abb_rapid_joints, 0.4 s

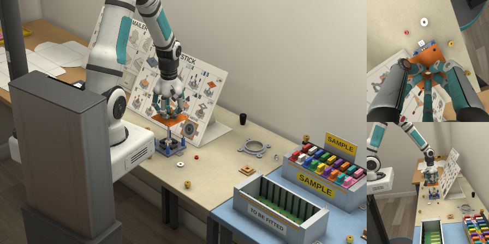R joints -11 23 124 -1 33 -73, 480 81 952, 0 -1 -100, 8 100 -1, 24, tips 0 -20 144, 18 -6 143, 12 16 144, -12 16 143, -18 -6 144. Torso joints 746. Base. Camera -980 -1042 2034, 69 50 -52, 59 -81 0
MoveAbsJ [-11.1,23.1,124.1,-0.8,32.7,-73.3], vmax, fine, tool0;
g_MoveTo 23.8;
Set_thumb [0.0,-19.8,144.3];
Set_index [17.7,-5.7,143.3];
Set_middle [11.6,16.3,143.8];
Set_ring [-11.6,16.2,143.4];
Set_little [-18.3,-5.9,143.9];
Set_torso [746.0];
Set_base [0.0,0.0,0.0];

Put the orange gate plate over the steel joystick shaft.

MoveAbsJ [-11.9,30.9,122.9,0.2,25.8,-73.1], vmax, fine, tool0;
g_MoveTo 8.9;
Set_thumb [0.0,-17.4,143.0];
Set_index [12.3,-3.8,140.9];
Set_middle [8.5,10.4,141.4];
Set_ring [-9.4,13.2,141.9];
Set_little [-11.4,-3.8,140.7];
Set_base [0.0,0.1,0.0];
